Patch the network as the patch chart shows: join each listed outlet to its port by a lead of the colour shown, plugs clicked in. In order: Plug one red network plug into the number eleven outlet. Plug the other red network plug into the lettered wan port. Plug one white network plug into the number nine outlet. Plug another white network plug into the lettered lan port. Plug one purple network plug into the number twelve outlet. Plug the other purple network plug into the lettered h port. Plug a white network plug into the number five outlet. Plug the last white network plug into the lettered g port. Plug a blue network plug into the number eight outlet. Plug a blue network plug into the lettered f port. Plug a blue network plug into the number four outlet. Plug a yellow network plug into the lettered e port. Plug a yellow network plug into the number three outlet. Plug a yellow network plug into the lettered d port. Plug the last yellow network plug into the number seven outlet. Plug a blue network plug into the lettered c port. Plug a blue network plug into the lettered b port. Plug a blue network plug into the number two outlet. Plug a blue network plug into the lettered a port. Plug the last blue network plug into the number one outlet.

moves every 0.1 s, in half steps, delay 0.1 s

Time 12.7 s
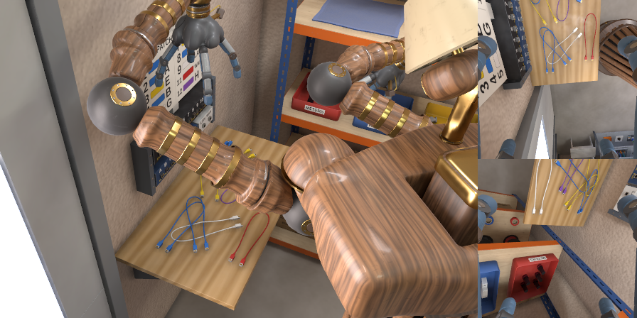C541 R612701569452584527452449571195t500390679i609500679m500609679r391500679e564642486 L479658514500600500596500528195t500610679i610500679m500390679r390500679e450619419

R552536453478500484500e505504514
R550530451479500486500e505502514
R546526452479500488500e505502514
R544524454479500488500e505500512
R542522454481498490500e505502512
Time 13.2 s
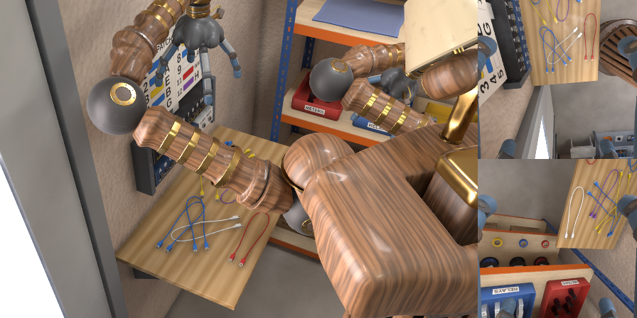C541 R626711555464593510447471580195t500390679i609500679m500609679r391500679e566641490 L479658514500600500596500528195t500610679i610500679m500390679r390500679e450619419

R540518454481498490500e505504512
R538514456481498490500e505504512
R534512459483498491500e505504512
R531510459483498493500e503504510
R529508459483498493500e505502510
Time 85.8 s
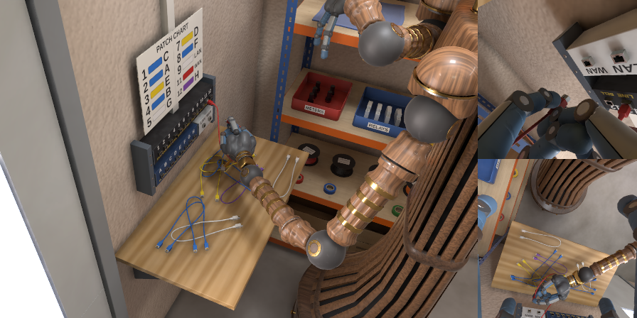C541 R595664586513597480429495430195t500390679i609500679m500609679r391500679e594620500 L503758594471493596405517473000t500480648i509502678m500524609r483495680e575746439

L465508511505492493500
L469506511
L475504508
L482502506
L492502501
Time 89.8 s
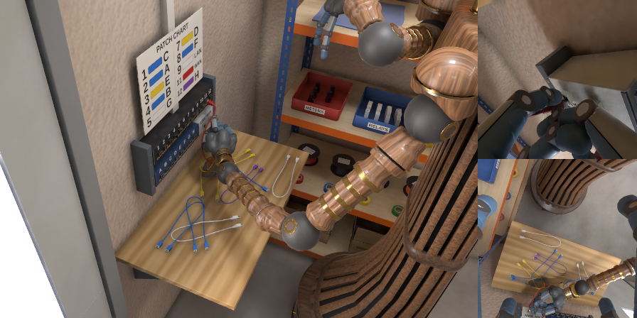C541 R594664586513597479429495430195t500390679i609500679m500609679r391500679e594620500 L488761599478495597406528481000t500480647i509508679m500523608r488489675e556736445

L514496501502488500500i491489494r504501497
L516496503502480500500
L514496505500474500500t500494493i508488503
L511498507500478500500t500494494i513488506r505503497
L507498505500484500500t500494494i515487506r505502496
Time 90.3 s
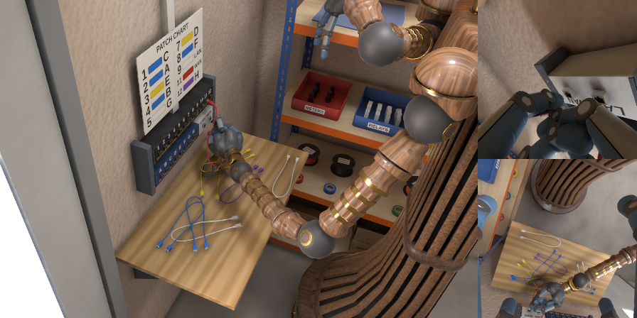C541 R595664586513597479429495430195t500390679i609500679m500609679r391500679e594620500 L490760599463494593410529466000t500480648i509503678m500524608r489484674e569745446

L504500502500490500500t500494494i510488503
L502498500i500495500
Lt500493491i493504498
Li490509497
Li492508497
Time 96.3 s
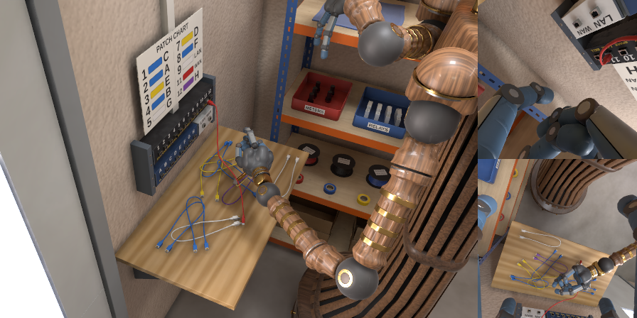C541 R595664586513597480429495430195t500390679i609500679m500609679r391500679e594620500 L520751570477489597403505477000t500480647i520500679m500524608r481500678e589742414

L560494539495526529500t500494494e465494515
L566498538493528531500e464494519
L570504538491530531500t500493491e462492519
L571512536489532531500e460492524
L573518532489532533500e460492526
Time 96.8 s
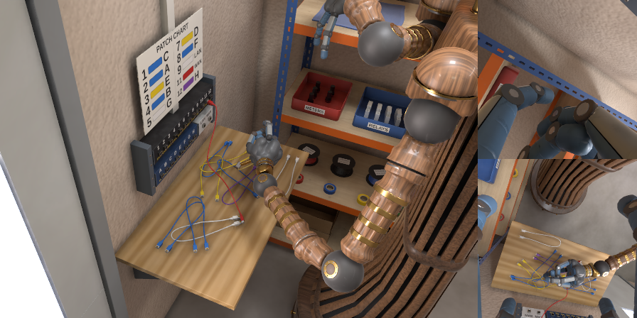C541 R595664586513597480429495430195t500390679i609500679m500609679r391500679e594620500 L535750580502492600402480500000t500480649i520500679m500524608r481500678e580741418

L573526528487534535500t500494492e458490528
L570534524485534535500e457490532
L566542520483534536500t500494493e459490534
L560548517481534536500t500494494e459492538
L553552511479534536500t500494494e459490540
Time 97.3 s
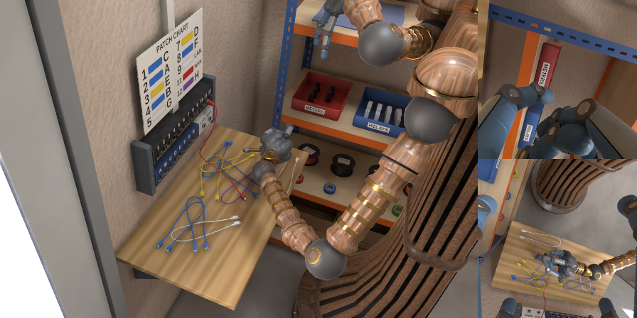C541 R595664586513597480429495430195t500390679i609500679m500609679r391500679e594620500 L556758587533509594419452533000t500480648i520500679m500524608r481500678e570738426

L545556508477532536500t500494494e459488540
L535558505475530538500e462488542
L522560502475528538500t500493491e464490543
L510558499475524538500t500494491e466488543
L500554500477522540500t500494491e468488545
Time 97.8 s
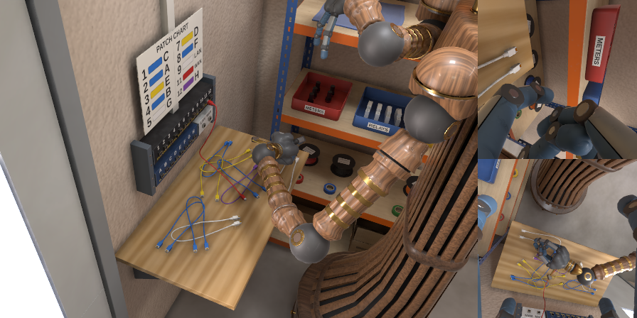C541 R595664586513597480429495430195t500390679i609500679m500609679r391500679e594620500 L568775589551542575454439565000t500480649i520500679m500523608r481500678e560736437

L492550501477520538500e470490547
L484546501475518538500e472490547
L474538502477514538500t500494493e476490546
L468532505479510538500t500494494e478490544
L464524505481508536500t500494494e480490544
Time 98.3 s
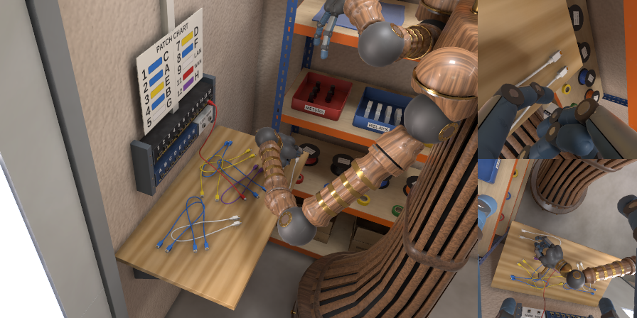C541 R595664586513597480429495430195t500390679i609500679m500609679r391500679e594620500 L564792588540576551493447585000t500480648i520500679m500524608r481500678e553734450

L463518507483508536500t500494494e484492544
L463512509485506533500e488492541
L463506509485502531500t500493491e489494539
L463500511487502529500t500494491e489494537
L467496513490502527500t500494491e491494533
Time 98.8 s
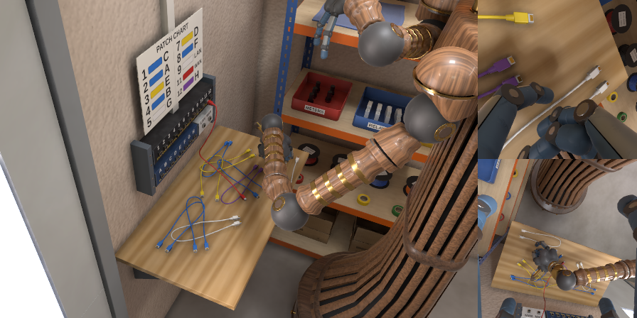C541 R595664586513597480429495430195t500390679i609500679m500609679r391500679e594620500 L552798589516592535513463592000t500480648i520500679m500524608r481500678e548732461

L471492511492500525500e495494529
L475492510492498523500e496494526
L477490510494498519500t500494493e496496524
L481490510495500514500t500494494e496498520
L487492507497500512500t500494494e497498514
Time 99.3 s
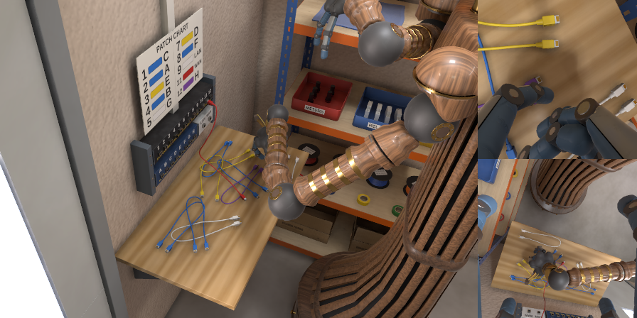C541 R595664586513597480429495430195t500390679i609500679m500609679r391500679e594620500 L543796592497596528520473594000t500480647i520500679m500524608r481500678e547730468

L493494507499498510500t500494494e499498510
L494496503499498506500e499498508
Lt500494491
hold
Lt500494491
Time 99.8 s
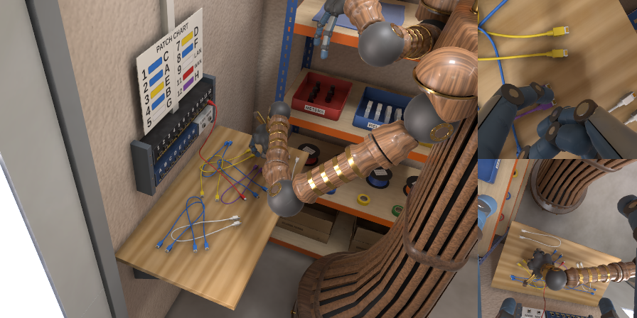C541 R595664586513597480429495430195t500390679i609500679m500609679r391500679e594620500 L539795593489596526521477595000t500480647i520500679m500524608r481500678e546730471

hold
Lt500494493
L496500504
L487502507t500494494
L471504513t500494494
L458508520t500494494
L444512527
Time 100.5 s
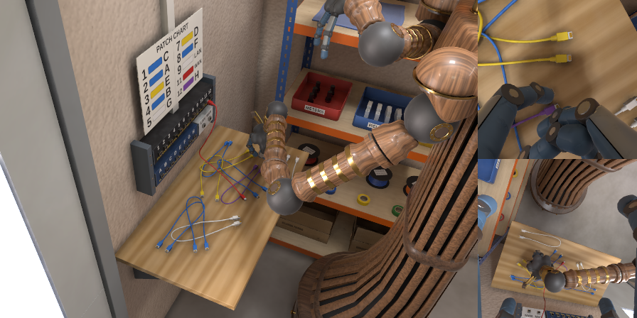C541 R595664586513597480429495430195t500390679i609500679m500609679r391500679e594620500 L536796594489596526521477595000t500480649i520500679m500524608r481500678e545729472

L430514530t500494491
L427514533
L425514533t500494491
L432514530502502502500
L442510525t500494493
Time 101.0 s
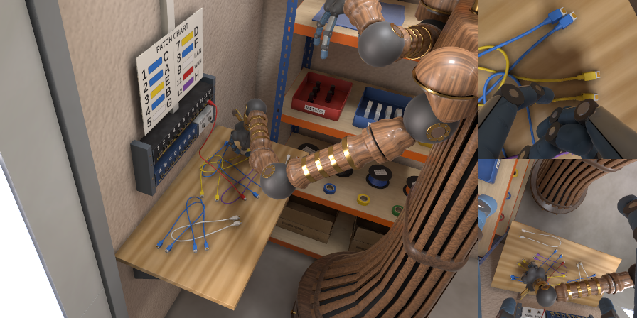C541 R594664586513597480429495430195t500390679i609500679m500609679r391500679e594620499 L516800603489596525521477595000t500480647i520500679m500524608r481500678e541722483

L455506518
L469504513t500494494
L485502507t500494494
L494500503t500494494
hold
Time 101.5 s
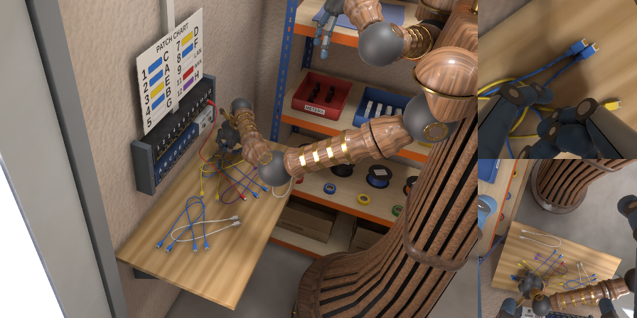C541 R595664586513597480429495430195t500390679i609500679m500609679r391500679e594620499 L505802607489596526522477595000t500480649i520500679m500524608r481500678e539718489

Lt500494491
hold
Lt500494491
hold
Lt500494493
hold
Lt500494494
Lt500494494
Lt500494494
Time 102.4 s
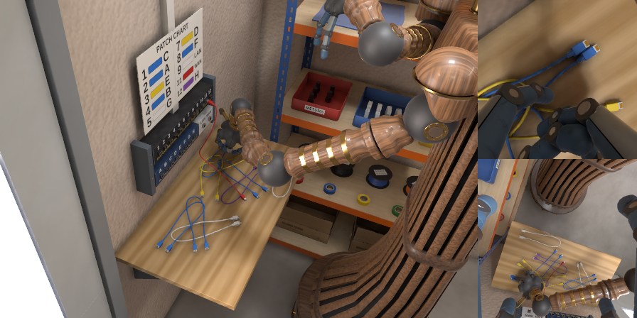C541 R595664586513597479429495430195t500390679i609500679m500609679r391500679e594620500 L505803607489596526522477595000t500480648i520500679m500524607r481500678e539718489

L502500498
L501500494t500494491
L503498490e506508495
L505498484t500494491
L506498477498498500500
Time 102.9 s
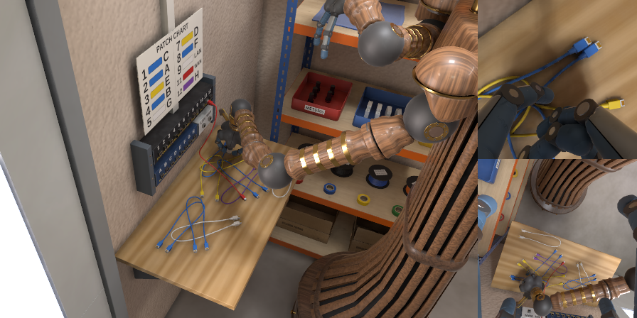C541 R595664586513597479429495430195t500390679i609500679m500609679r391500679e594620500 L505803606489596526522477595000t500480647i520500679m500524608r481500678e539719488

L508498477t500494493
L506498477
L505498484t500494494
L503500490t500494494
L504500496t500494494
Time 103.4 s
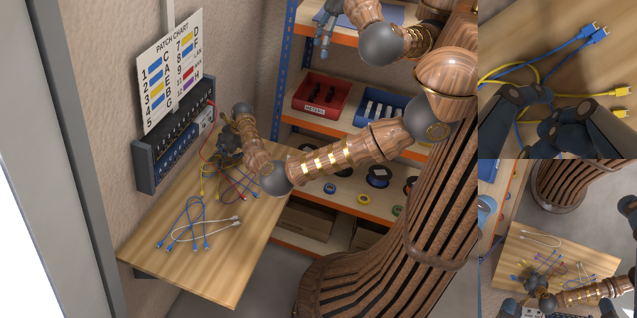C541 R595664586513597479429495430195t500390679i609500679m500609679r391500679e594620500 L506802600488596526522477595000t500480648i520500679m500524607r481500678e540721482

hold
Lt500494491
hold
L502496500t500494491
L502490500
L504486500500502500500t500494493
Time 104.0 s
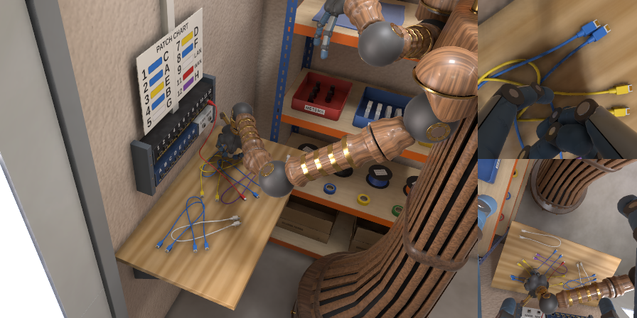C541 R595664586513597479429495430195t500390679i609500679m500609679r391500679e594620500 L506802600488596525522477595000t500480646i520500679m500524608r481500678e540721482

L506484495498506500500
L507482491496512500500t500494494
L511480485494518501500t500494494
L514482481492524501500t500494494
L516490476490530501500
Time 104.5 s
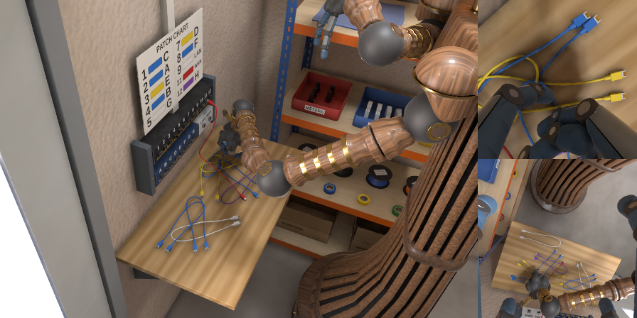C541 R595664586513597479429495430195t500390679i609500679m500609679r391500679e594620500 L507798597491597523532481593000t500480649i520500679m500524608r481500678e538719480

L522496474488534501500t500494491
L520496472488536499500
L520496472488536497500t500494491
L520496472488534497500
L520496474488534497500t500494493
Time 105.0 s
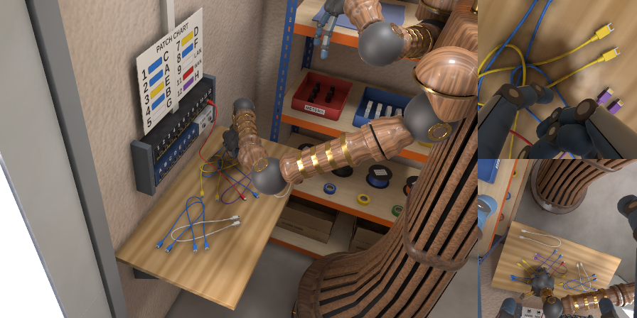C541 R595664586513597479429495430195t500390679i609500679m500609679r391500679e594620500 L513797589497599515561490578000t500480646i520500679m500524608r481500678e533714477

L520496474490536497500t500494494e492488501
L522496472490536497500
L522496472490534495500t500494494
L520496474490534495500t500494494
L520498472492536495500
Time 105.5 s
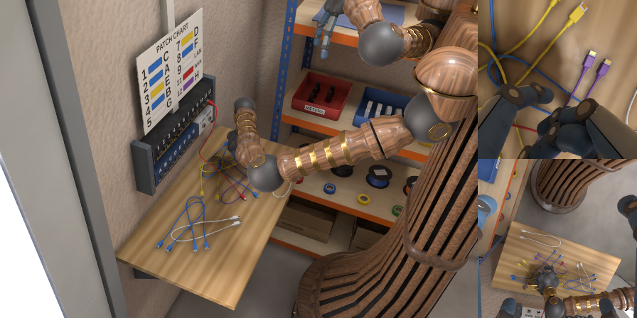C541 R595664586513597479429495430195t500390679i609500679m500609679r391500679e594620500 L518796581504600506584494554000t500480649i520500679m500524608r481500678e531710475

L520496472491536493500t500494491
L522496472491534493500
L522496472491534493500t500494491
L522496472491536491500e496492504
L522496472491536491500t500494493
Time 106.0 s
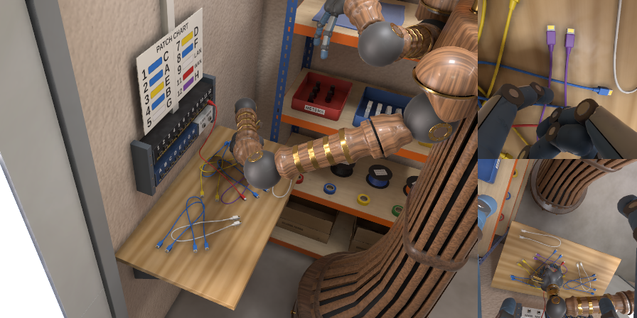C541 R595664586513597479429495430195t500390679i609500679m500609679r391500679e594620500 L523796572510599496597491523000t500480647i520500679m500524608r481500678e528705474

L522498472493534491500
L522498472493534489500t500494494
L521496470493534489500t500494494
L522496472493534489500t500494494
L522498472495534488500
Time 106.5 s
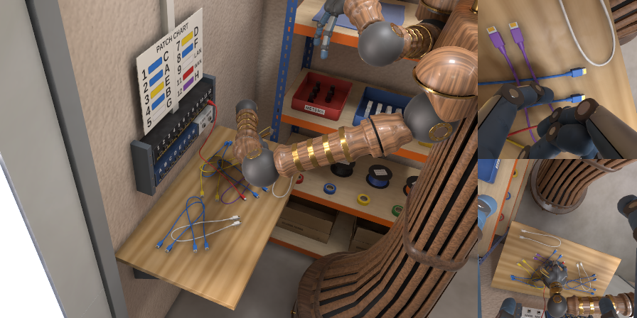C541 R595664586513597479429495430195t500390679i609500679m500609679r391500679e594620499 L529795563516598485598482490000t500480649i520500679m500524608r481500678e526702473

L524498472495534486500t500494491
L521496470495534484500e500502502
L521496470495534484500t500494491
L523496470497532484500
L521496470497532484500t500494493
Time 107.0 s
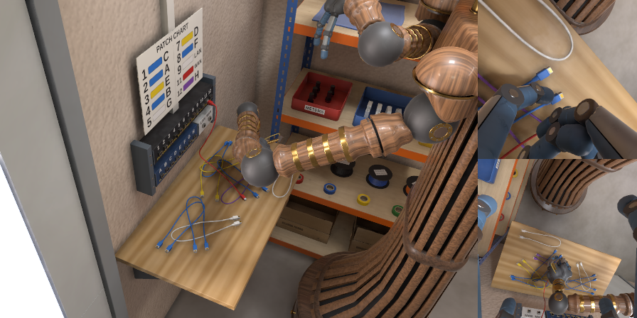C541 R595664586513597480429495430195t500390679i609500679m500609679r391500679e594620500 L535794555523594475586468460000t500480647i520500679m500524608r481500678e526701472

L521498470497532484500
L520498472497532484500t500494494
L510500477498528482500t500494494
L495502486499524484500t500494495
L474506500499518490500
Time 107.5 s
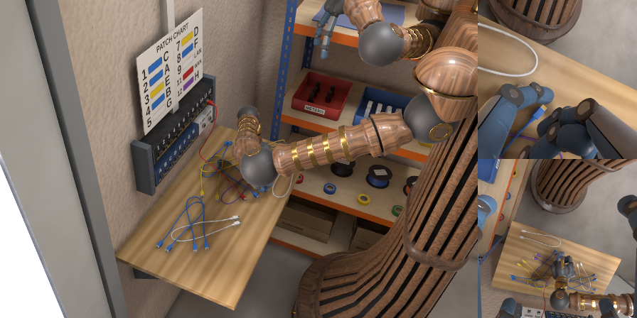C541 R595664586513597479429495430195t500390679i609500679m500609679r391500679e594620500 L539794547528590467567457439000t500480649i520500679m500524607r481500678e525700471

L455508514499512494500t500494491
L442510523498506496500t500494491
L440510525t500494491
L452506522e505500538
L467504515
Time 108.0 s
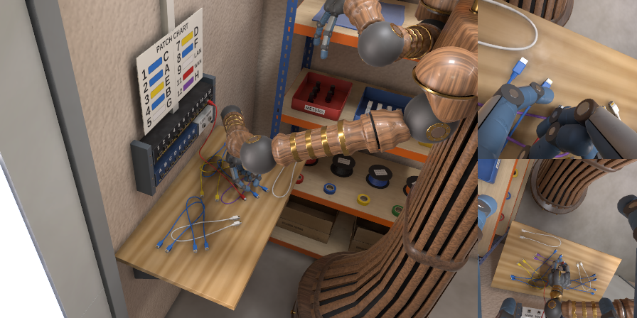C541 R594665586513597480429495430195t500390679i609500679m500609679r391500679e594620500 L525797551531588463557452434000t500480647i520500679m500524608r481500678e525698481

L487502507t500494493
Lt500494494
Lt500494494
Lt500494494
L500500500
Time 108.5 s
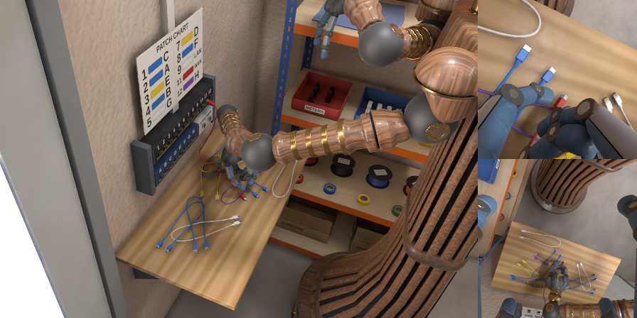C541 R595664586513597480429495430195t500390679i609500679m500609679r391500679e594620499 L522798552530588463557452434000t500480649i520500679m500524608r481500678e525698484

L498504496t500494491
L495510490
L491518487t500494491
L489524485
L491526487t500494493
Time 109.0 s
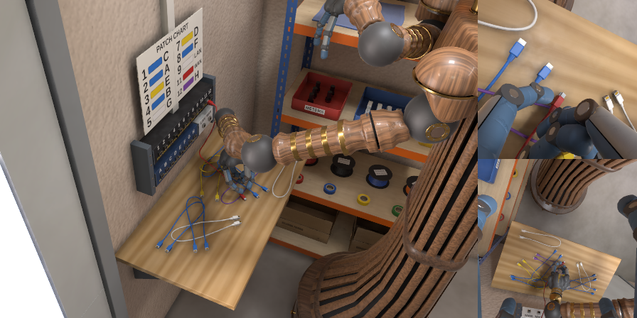C541 R595664586513597479429495430195t500390679i609500679m500609679r391500679e594620500 L519801550530588463558452434000t500480647i520500679m500524607r481500678e526699484

L493526489498500500500
L499520494t500494494
L502510500t500494494
L502502502t500494495
L502500500t500494493
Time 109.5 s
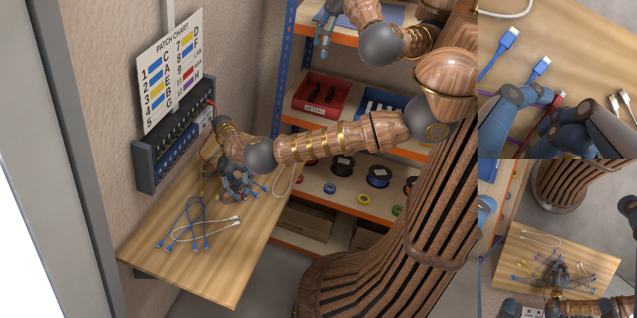C541 R595664586513597480429495430195t500390679i609500679m500609679r391500679e594620500 L518807548530587462557451434000t500480649i520500679m500524608r481500678e527701485

Lt500494491
hold
Lt500494491
L504498500502500500500
L506498497t500494493
L508498495502502498500
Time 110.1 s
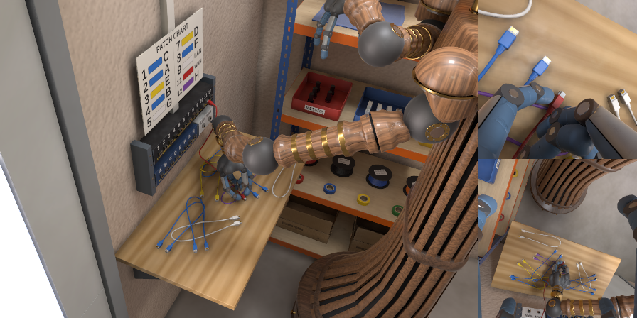C541 R595664586513597479429495430195t500390679i609500679m500609679r391500679e594620499 L518807547530588463557452434000t500480647i520500679m500524607r481500678e527701484

L508500495502502498500t500494494
L506502497502500498500t500494494
L504502500t500494495
L500502504t500494493
L499500506t500494491
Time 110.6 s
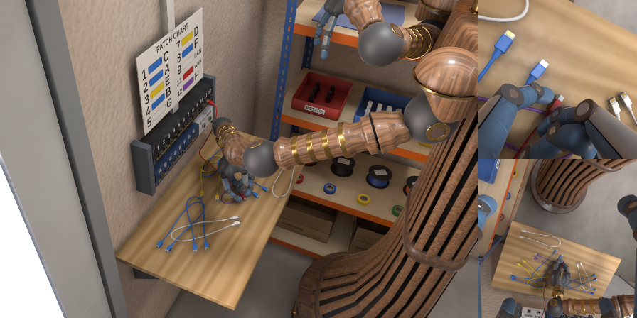C541 R595664586513597480429495430195t500390679i609500679m500609679r391500679e594620500 L519807546532588464556452433000t500480649i520500679m500524608r481500678e527702482

L499498506
L498498504t500494491
Lm500502505
Lt500494493
hold
Lt500494494
